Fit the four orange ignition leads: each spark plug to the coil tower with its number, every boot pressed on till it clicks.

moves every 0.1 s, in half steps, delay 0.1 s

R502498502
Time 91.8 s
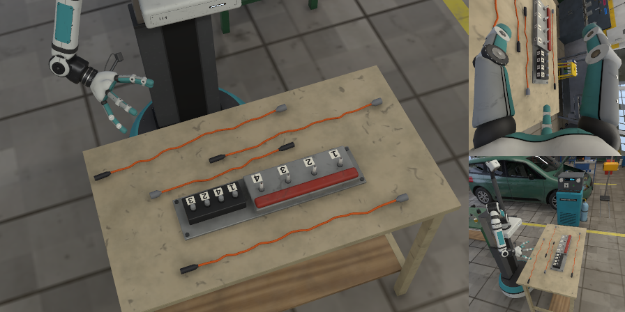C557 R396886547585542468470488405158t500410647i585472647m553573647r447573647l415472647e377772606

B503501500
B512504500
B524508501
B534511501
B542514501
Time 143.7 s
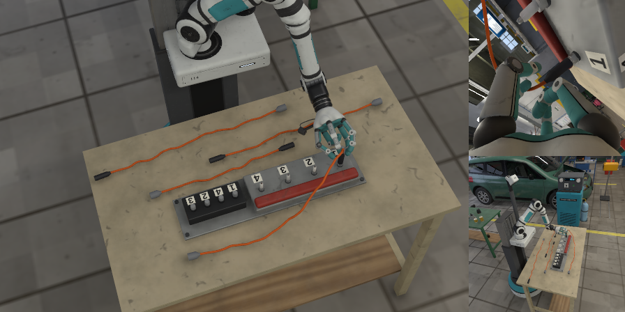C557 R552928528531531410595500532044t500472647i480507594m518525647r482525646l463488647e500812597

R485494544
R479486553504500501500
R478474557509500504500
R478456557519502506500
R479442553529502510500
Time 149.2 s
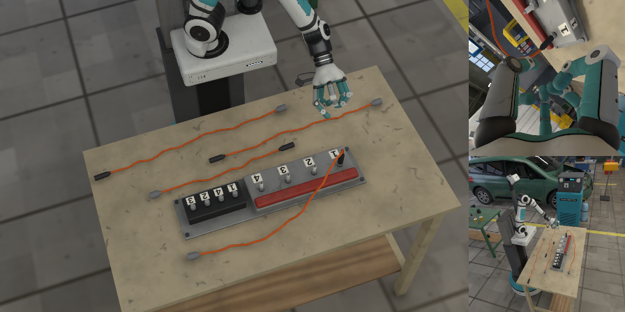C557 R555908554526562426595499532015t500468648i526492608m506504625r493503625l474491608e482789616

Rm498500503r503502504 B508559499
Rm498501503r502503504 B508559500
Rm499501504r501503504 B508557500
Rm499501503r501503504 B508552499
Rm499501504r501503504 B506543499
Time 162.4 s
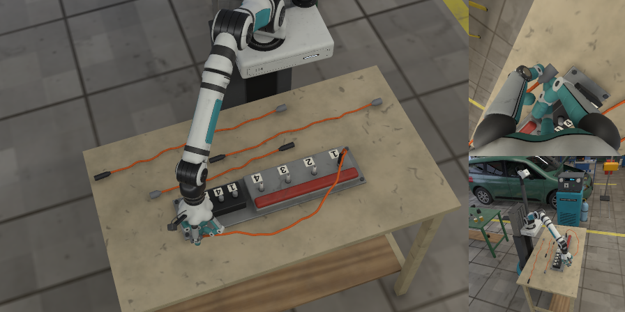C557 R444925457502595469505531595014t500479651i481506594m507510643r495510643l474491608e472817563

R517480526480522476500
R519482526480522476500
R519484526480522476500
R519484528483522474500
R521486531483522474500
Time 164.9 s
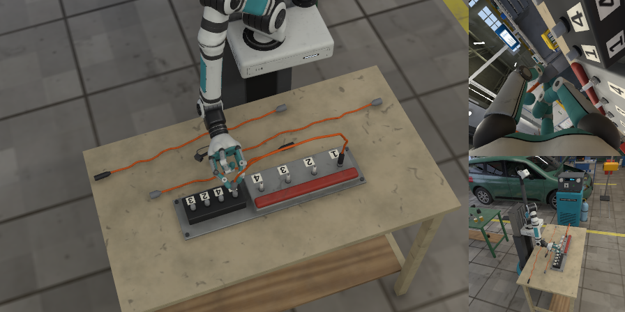C557 R470924499530529409595501532014t500479651i481506594m507510643r496510643l474491608e464808577

hold
hold
R500498502
hold
hold
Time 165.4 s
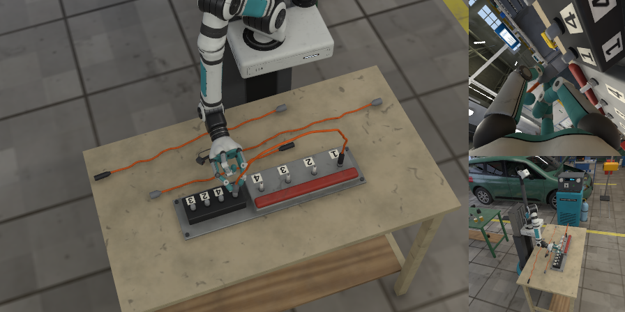C557 R470925499531529410595500532014t500479651i481506594m507510643r496510643l474491608e464808577

hold
R500500500
hold
R500498502
hold
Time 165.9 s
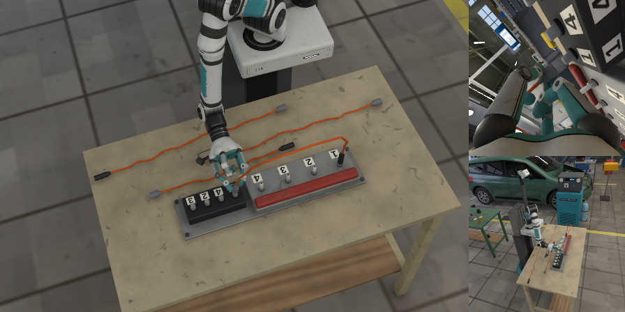C557 R470926499531529410595500532014t500479651i481506594m507510643r496510643l474491608e464808577

R500498502
R500500502
R500502502499502496500
R497506504500504490500
R497510504501504486500
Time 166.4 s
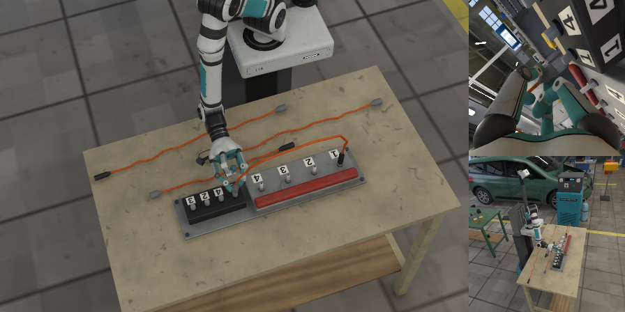C557 R470926499531528409595497531014t500479651i481506594m507510643r496510643l474491608e463809576

R497510504501504486500
R498508502500502490500
R498504502501502494500
hold
hold
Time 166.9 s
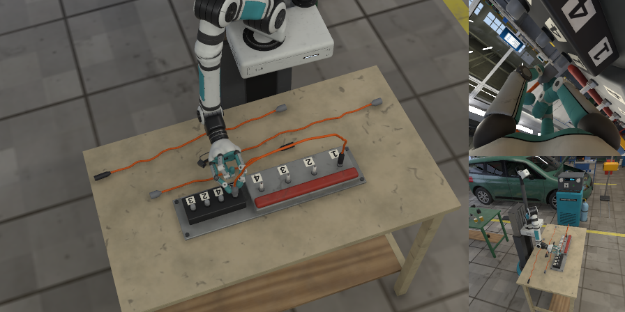C557 R470928499531527409595489529013t500479651i481506594m507510643r496510643l474491608e461812574

hold
R500502502500500498500
R500508502
R500508502500500498500
R500506502
R499504504
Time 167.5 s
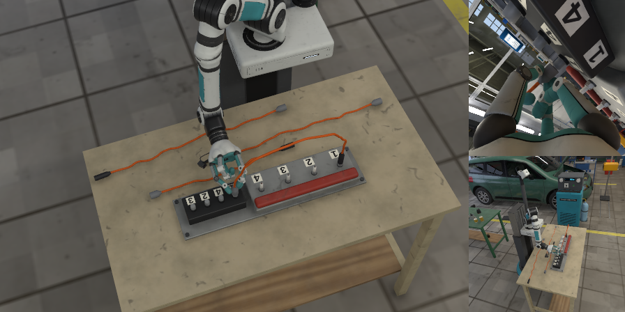C557 R469930499531527409595487529013t500479651i481506594m507510643r496510643l474491608e460813573

R499506504
R501506504
R502504502
R500502502
hold
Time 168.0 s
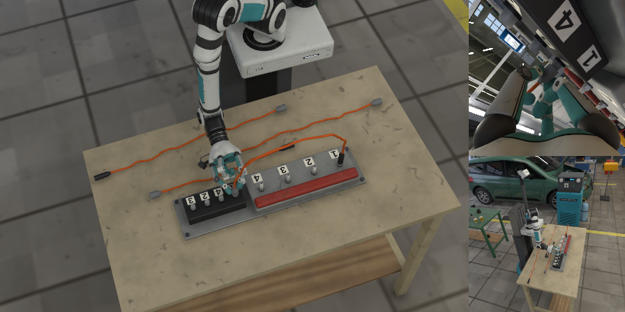C557 R469931499531527409595487529014t500479651i481506594m507510643r495510643l474491608e459815572

hold
hold
R500502502
R500506502
R500508502t500511494
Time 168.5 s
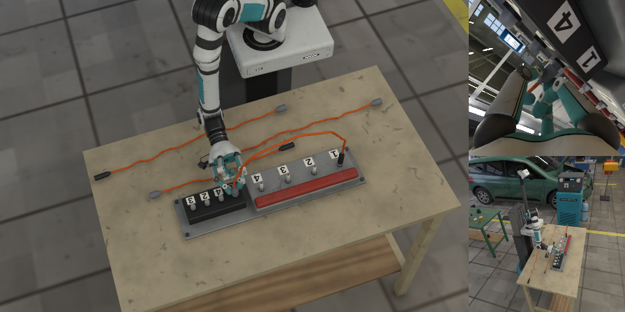C557 R469932499531527409595487529014t500479651i481506594m507510643r495510643l474491608e459815571

R502510502t500516491
R502510502t500519489
R500510502t500525485m492488490r510489491
R500512502t500529483
R500514502t500529482
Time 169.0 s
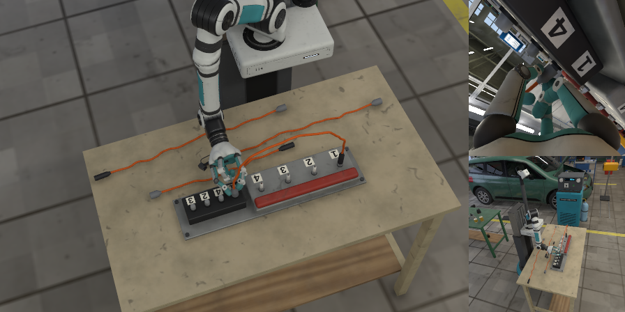C557 R469933499531526409595488529014t500479650i481506594m505510643r493509643l474491608e458817570

R500516502
R502514502
R502514502
R502516502
R502516502
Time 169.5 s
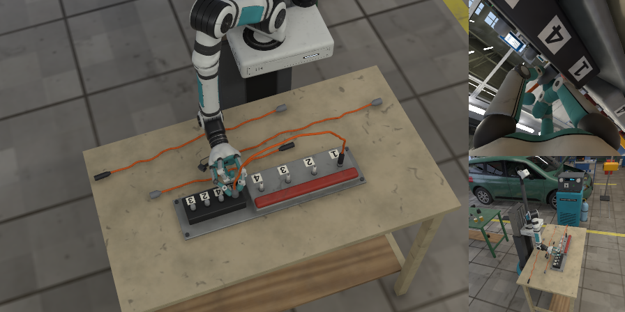C557 R469935499531525408595488529015t500481649i481506594m505512643r493512644l474491608e457819569

hold
hold
R504510503
R504504503
R504500503
R502498502
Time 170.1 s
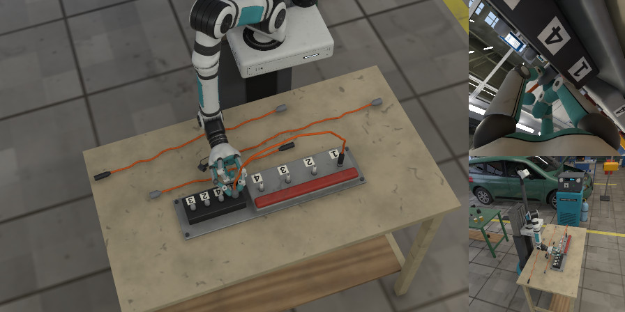C557 R469935499531526409595488529015t500481649i480506594m505512643r493512644l474491608e458818570

R502498502
hold
hold
Rt500491498m504506500r496506500
hold
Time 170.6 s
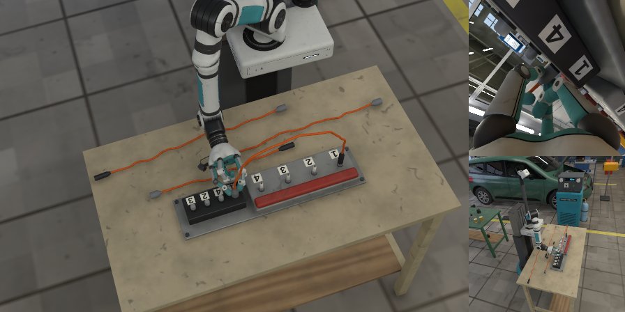C557 R469935499531527409595487529016t500480648i480506594m506512643r494512644l474491608e458817570

Rt500491498m504506500
Rt500488499m504506499r496506499
Rt500496500m506506501r495505501
Rt500501501m504503503r496503502
Rt500505501m502500503r497501503
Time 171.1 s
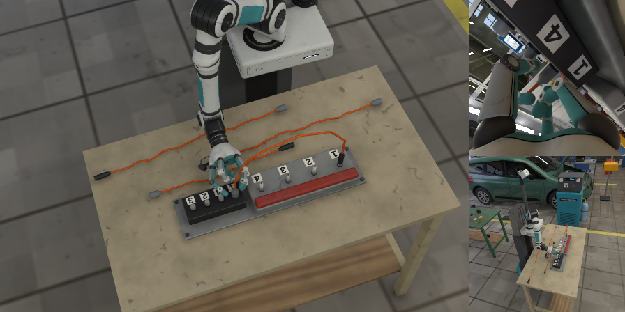C557 R469935499531527409595487529038t500469647i480506594m514521644r487521644l474491608e458817570

Rt500505500m501499502r499499502
Rt500504499m500499501
hold
hold
R498498512t500499500
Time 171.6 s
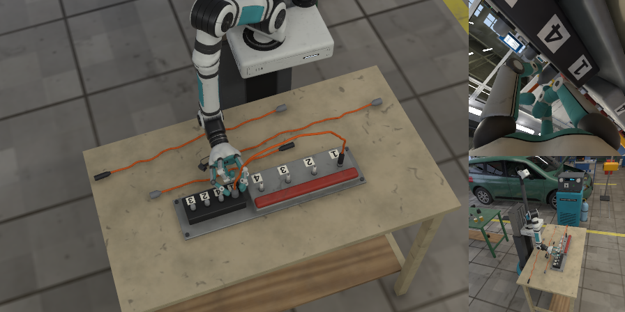C557 R469935499531527409595487529034t500474646i480506594m514520646r486520646l474491608e458817570

R493496523t500499500
R489494535
R488490542504500501500
R488480540511500504500
R490470533521500508500
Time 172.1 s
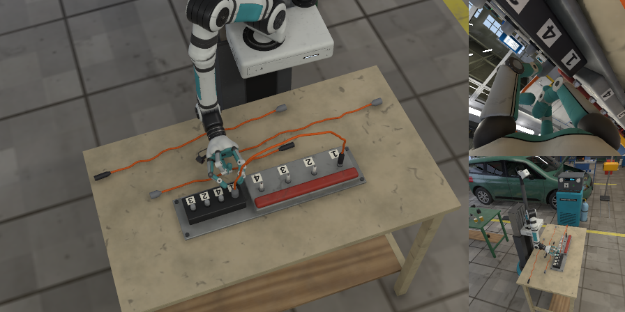C557 R466933508531531410595487528035t500473646i480506594m514520646r486520646l474491608e456813576

R493462527527500509500
R493458525531500510500
R494456521535500511500
R496456520535500511500
R497454518535500511500
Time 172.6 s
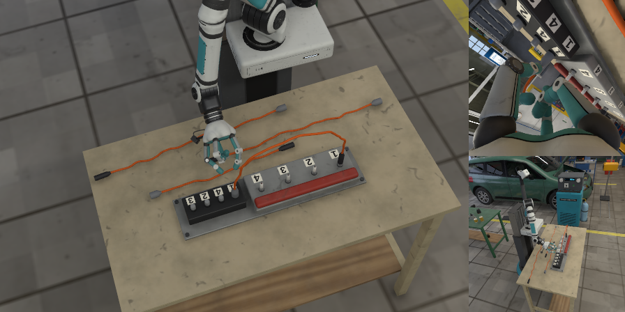C557 R465923514527557422596489525035t500473646i480506594m514520646r486520646l474491608e471794596

R495456515533500510500
R493464513527500509500
R494474511519500508500
R496486507511500504500
R500494502
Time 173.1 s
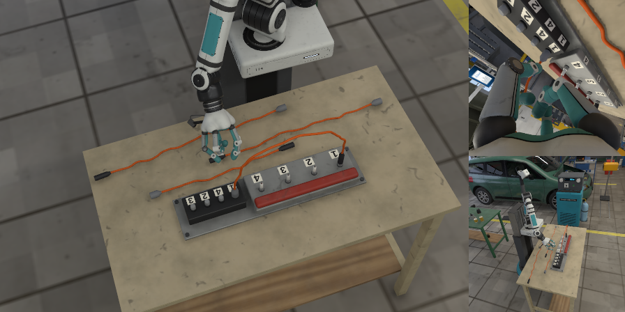C557 R463915518521574436597491522035t500473646i480506594m514520646r486520646l474491608e482787609

hold
hold
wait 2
B498498500
B492494500
B483487500
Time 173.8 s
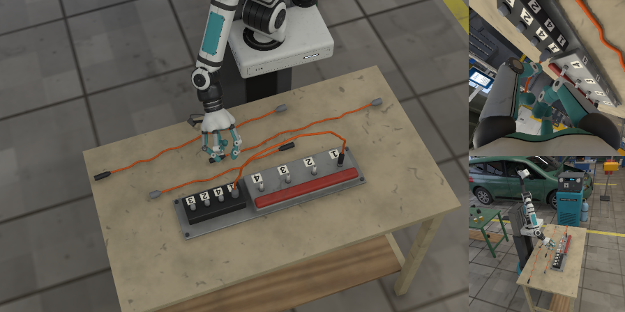C557 R463915518521574436597491522035t500473646i480506594m514520646r486520646l474491608e481787610

B475480500
R493498505 B467474500
B461469500
B456466500
B453463501
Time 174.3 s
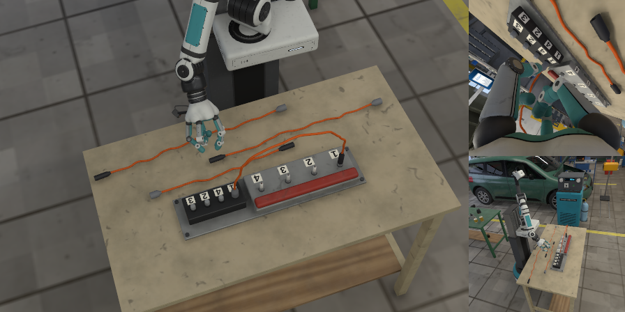C557 R446915530521574436597491522035t500473646i480506594m514520646r486520646l474491608e462787624

B452462501
B452463500
B454465500
B459467500
B465471500
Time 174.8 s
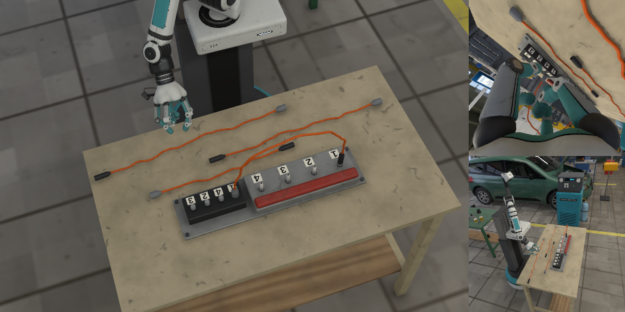C557 R420915549522574436597491522035t500473646i480506594m514520646r486520646l474491608e437787642

B471477500
B479484500
B488491500
hold
hold
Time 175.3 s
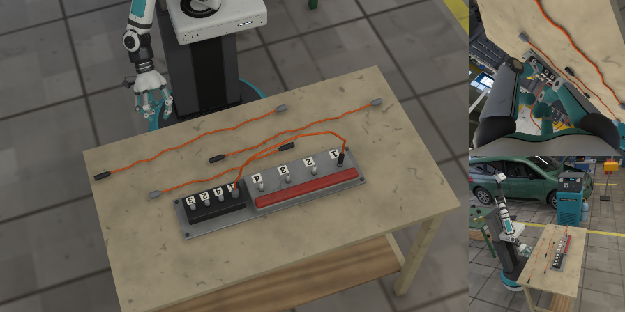C557 R408915558522574436597491522035t500473646i480506594m514520646r486520646l474491608e427787649

hold
hold
hold
Rt500499501i501500504m501501501r499501501l499500503
Rt500486505i514495530m509512505r491512505l489496520
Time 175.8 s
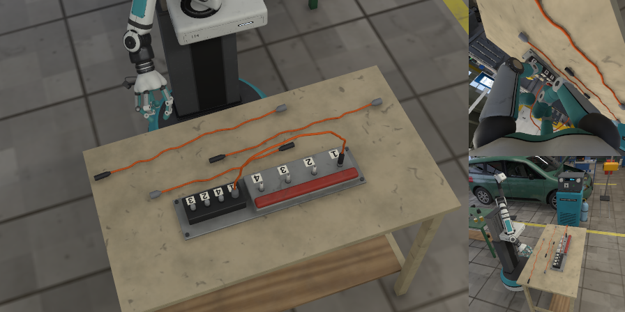C557 R408915557522574436597491522035t500473646i480506594m514520646r486520646l474491609e427787649

Rt500466506i564479558m522530506r478530506l459487535
Rt500454503i609464543m527537503r473538503l430477526
Rt500458498i618462506m524533499r476533499l430477504
Rt500471495m519525495r480528494l453485488
Rt500483495m513518494r487518494l479494488
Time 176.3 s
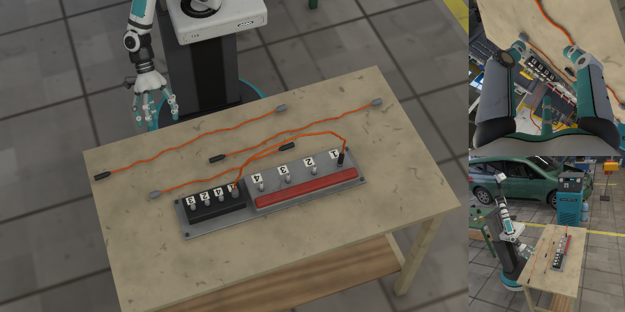C557 R408915557522574436597491522132t500423651i590471645m542559652r457559651l403468640e427787649

Rt500490497i512496490m508511496r492510496l492498494
Rl494498495
Rt500502499i502499498m500501499r500500499
R504498501498494502500t500512500m497496500r503496500
R508498500495488503500t500512500m495493500r505494500
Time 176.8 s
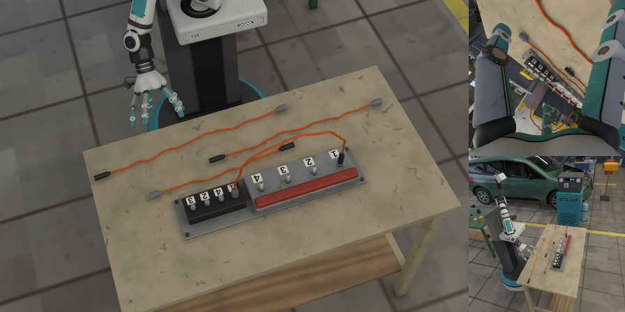C557 R408915557522574436597491523158t500412647i611464631m552572647r448571647l388464630e427787649

R515496499491480504500t500511500m495492500r506492500
R521496498488472508500t500507500m494492500r506492500
R529496496484464509500t500505500m494492500r506492500
R536496495482458511500t500504500m494492500r506491500
R538496493479454512500t500504500m494491500r507491500
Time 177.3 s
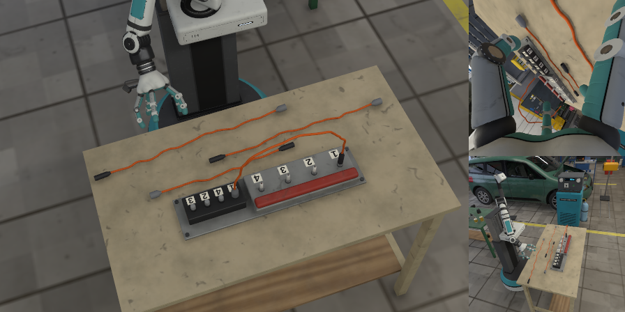C557 R414914556533569435589501547131t500427647i612463630m543560647r457559647l387463629e425788646

R538496493479454512500t500505500m494491500r507491500
R540498496479454512500t500506500m494491500r507491500
R540498496477454512500t500507500m494491500r506491500
R540498496477454512500t500508500m493491500r507491500
R540498496479454512500t500508500m493491500r507490500
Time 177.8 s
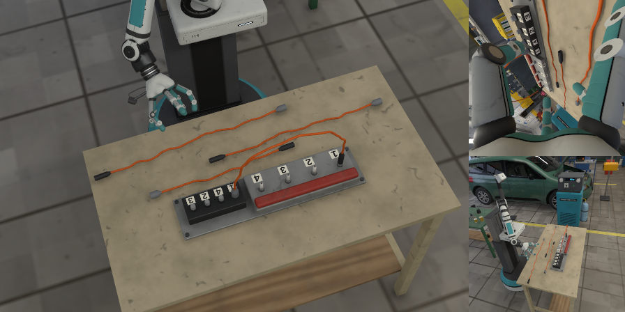C557 R424914555550562440564520574106t500435647i612463630m535548647r466547647l387463629e423790641

R540498496479454512500t500508500m493491500r507490499
R542498496478452510500t500508500m493491496r507490495
R540500496478454510500t500509500m493490492r507490491
R540500496477454512500t500510499m493491489r506491488
R540498496477454512500t500511497m494492489r506492490
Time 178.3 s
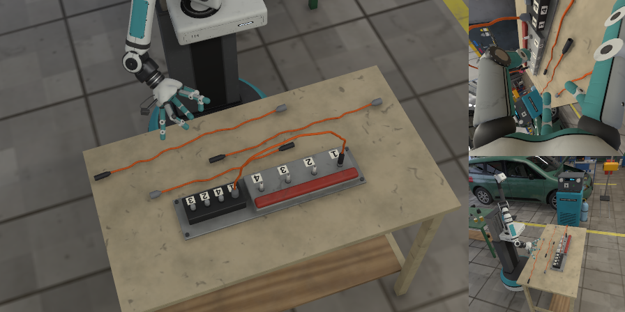C557 R437914553568558455520544587069t500449647i612463630m523532642r478530640l387463629e421794632

R540498494478454510500t500511493m494492493r506492494
R540500494478454510500t500511490r502497498
R540500496477454512500t500510489m498497499r502497500
R541500498477454512500t500510492m498497499r502497500
R541500498476454509500t500510496
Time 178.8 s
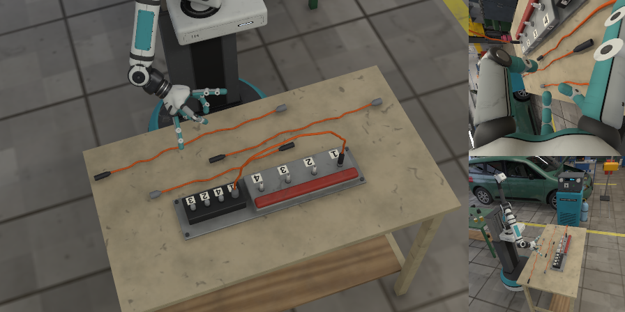C557 R448914552577558475478562576044t500467635i612463630m516523633r484523633l387463629e423797626

R540500496476454509500t500500502m497496498r502497498l501500501
R540500496478456510500t500494503m500499500r500499500l499500500
R540500496478456510500t500497499m500499500
R541500498478454510500t500504497
R539500498477454512500t500506496m500501499r500500499l501500501
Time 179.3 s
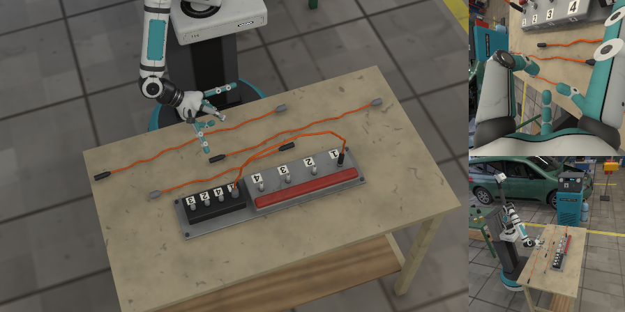C557 R459914551578562495446571545039t500468634i612463630m515520632r485520633l387463629e428799620

R539500498475454511500t500510494i498501502m496495496r504495495l502501502
R539500498476454509500t500503500i500500499m500500501r500501500l499500499
R542502496478454510500t500503499i499500500m499498499r502498499l500500499
R542502496478454510500t500498503i502499498m502503503r498503503l498499498
R540500496478454510500
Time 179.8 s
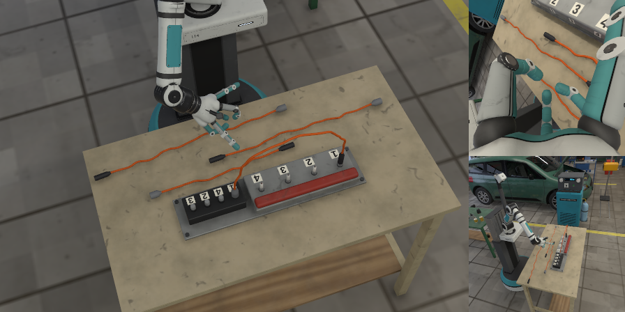C557 R470915551570571513429570501030t500476631i611464630m514518631r486518631l389464630e435801616

R539500498478454510500
R540502496478454510500m500501500
R540504496478454508500
R540504496478454508500
R540504496476454509500
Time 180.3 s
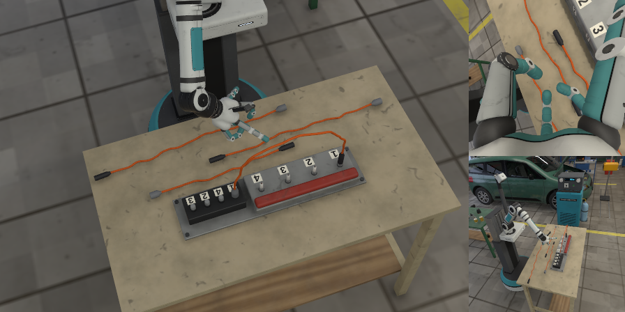C557 R480917550555580524432560457035t500475633i613463629m514521632r485520633l387463629e443803614

R539504498476454509500
R537506497478454508500
R537508497478454508500
R535510497478454510500
R535510499478454510500
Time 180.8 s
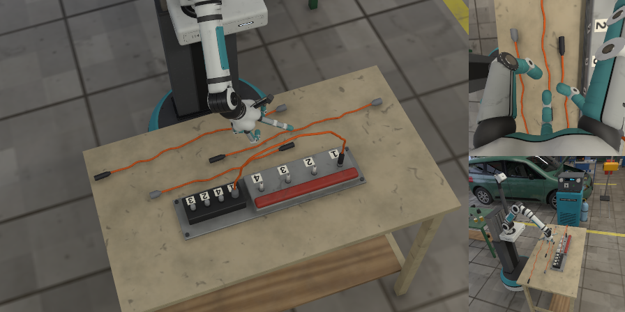C557 R490919548537589526455542421035t500475633i613463629m514521632r485521633l387463629e451804613

R533512498478454510500
R531514500478454510500
R531516500478454510500
R529518500478454510500
R529522500478454510500
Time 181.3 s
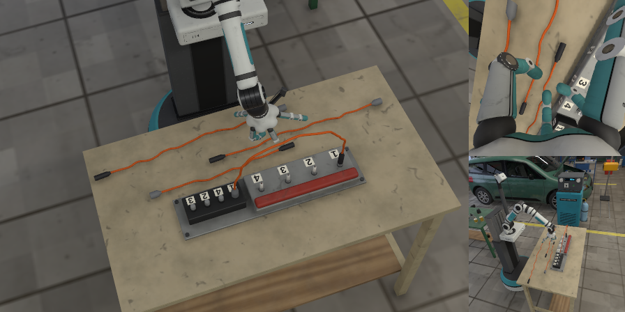C557 R499924548518597519491521403035t500475633i613463629m514521632r485521633l387463629e460805615

R529526500478454510500
R526530501478458508500
R524536503480464506500
R518544502485470505500
R514552501489478504500
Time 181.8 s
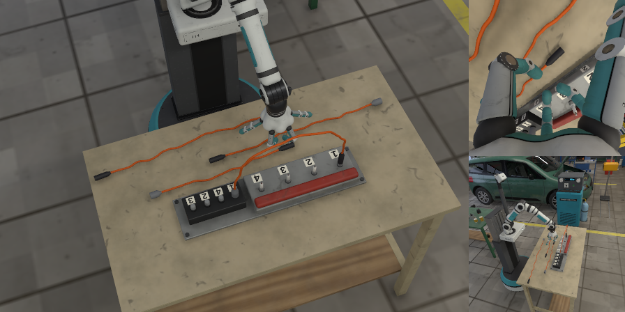C557 R506933547505600505528503404035t500475633i613463629m514521632r485521633l387463629e467807615

R507548504493486503500
R501536504
R498518502
R498506502
hold
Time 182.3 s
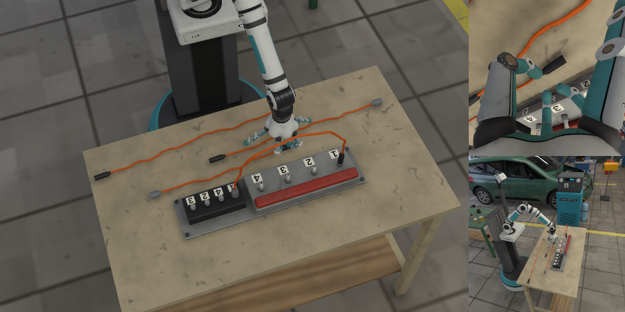C557 R507942547503600501536500407035t500475633i613463629m514521632r485521633l387463629e469811612

hold
R498506502
R498516502500498500500
R498528502
R498534502
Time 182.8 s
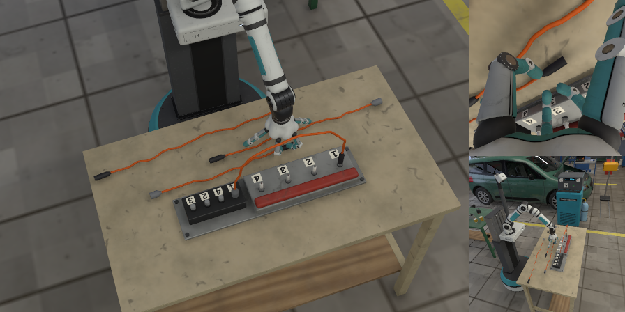C557 R507945547503600501537500407035t500475633i613463629m514521632r485521633l387463629e470812611

R498534502
R498526502
R498518502
R498514502
hold
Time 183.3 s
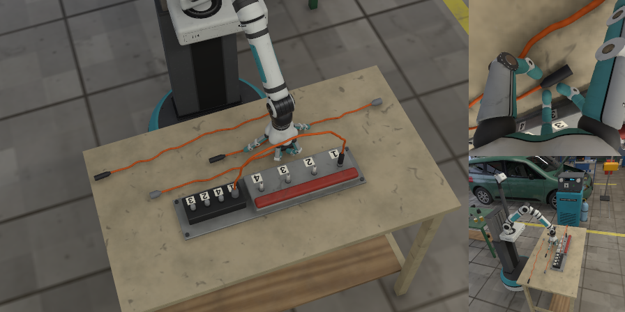C557 R507953547503600501537500407035t500475633i613463629m514521632r485521633l387463629e472816608

hold
hold
hold
Rt500504500m499497500r502497500
Rt500505500m498496500r503496500
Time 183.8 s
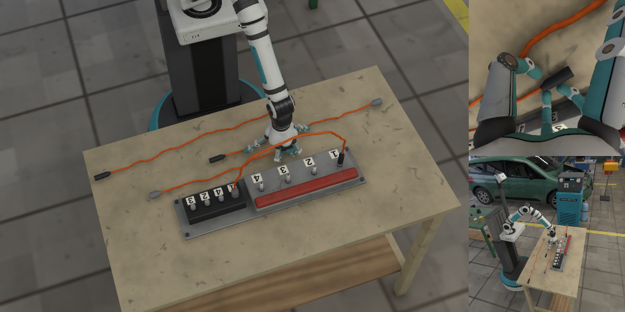C557 R507954547503600501537500407034t500476633i613463629m514520632r485520633l387463629e472816608

Rt500505500r503496500
Rt500505500m497496500r503496500
Rt500504500m497496500r503496500
Rt500505500m497496500r503496500
Rt500505500m497496500r503495500
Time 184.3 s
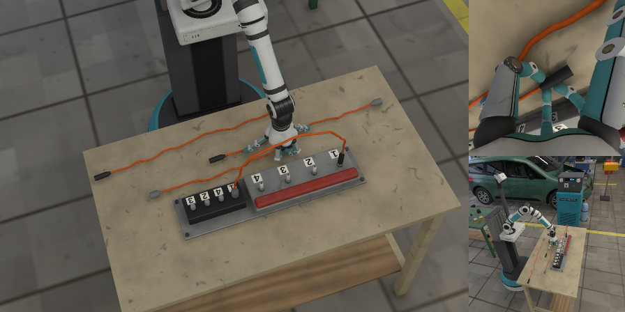C557 R507954547503600501537500407019t500483633i613463629m511515633r490514633l387463629e472816608

Rt500500499m500500499r503495500
Rt500499499m500500499r504495499
Rt500504498i499500501m498497498r502498498l501500501
Rt500508496i497501503m496494497r503497496l503501503
Ri493502506r502497496l507502506
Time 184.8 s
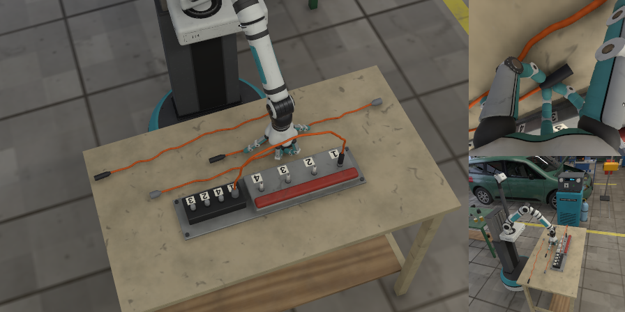C557 R507953547503600501537500407015t500484633i612463630m510514632r492511633l387463629e472816608

Rt500507495i493503506m496495496r503495495l508503507
Rt500508495i494502505m496494496
Ri494502505l506502505
R500500500i494502505l506502505
R500496500t500508494i494502504r503494495l506502505
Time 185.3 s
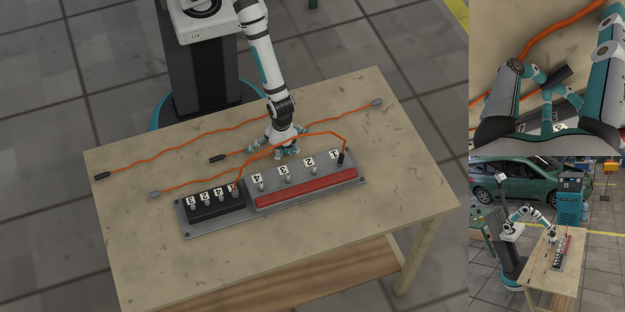C557 R507953547502600501537500407014t500485633i603466638m509514632r493511632l391465633e472816608

R500490502t500509494i497501502m496493495r504493495
R498478502t500510493m495492494r505493494l506502505
R498464502i496501502l506502505
R498452500
R498446502i496501502
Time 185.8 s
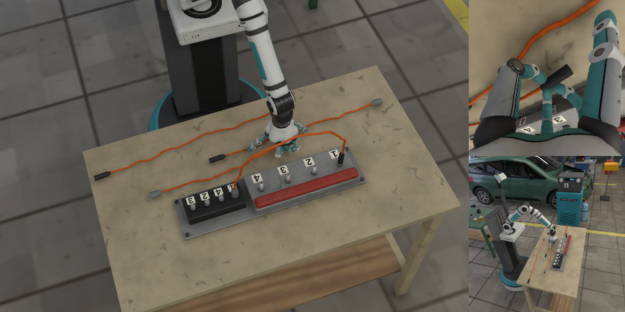C557 R508948547503600501537500407013t500486633i598468641m509514632r493511632l398467639e471814610

R498454502i496502502
R498476502i495502502
hold
Ri496501502
hold
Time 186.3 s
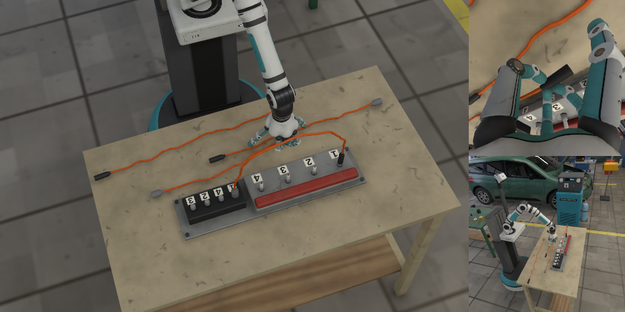C557 R508941547503600501537500407013t500486633i590471644m509514632r493511632l400468640e469810613

Ri497501501l501500501
Ri491503504
Ri491503504l508503505
Ri491503503l508503505
Ri491503503l508503505
Ri491503503l509503504
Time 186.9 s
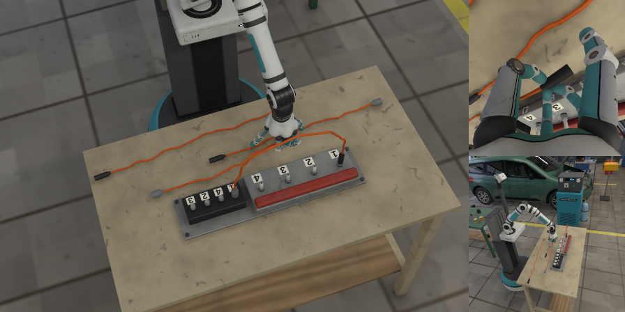C557 R507941547503600501537500407013t500486633i579474649m509514632r493511632l410471646e469810613

Ri491503502l509503504
Ri491503502l509503504
Ri491503502l509503503
Ri491503501l509503503
Ri491503501l509503503
